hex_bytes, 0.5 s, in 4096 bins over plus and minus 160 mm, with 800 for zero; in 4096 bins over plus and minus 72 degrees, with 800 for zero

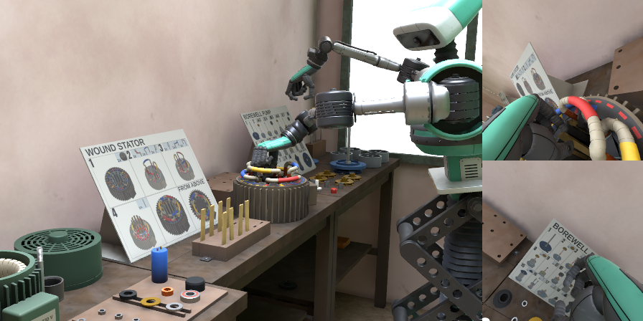R 224 185 2186, 11 99 -6, -88 12 46, 12, tips 18 28 107, 17 67 107, 7 43 74, -10 40 65, -22 39 59. L 63 379 1773, -22 95 -23, 94 27 21, 5, tips 15 -32 125, 15 -61 126, 6 -44 74, -10 -40 66, -21 -39 60. Base. Camera 1250, 0 18 98, 100 -1 0

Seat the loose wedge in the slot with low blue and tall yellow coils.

800800800800800800DFA8008008008008008008008008008008008008008008007CE80480D800800800F18800800800800800800800800800800800800800800800800800800
